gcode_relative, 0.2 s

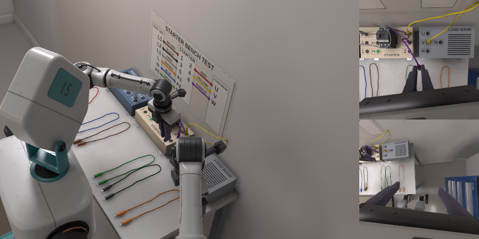R 384 -217 404, 22 17 -96, -13 -97 -20, 128. L 559 191 179, 17 3 -98, 21 -98 0, 13. Base. Camera -58 -731 1309, 43 59 -68, 85 -51 10

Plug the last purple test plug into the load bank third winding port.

T2 G91 G1 X27.0 Y-17.6 Z12.1 A1.7 B-8.5 C-0.2 S0.0
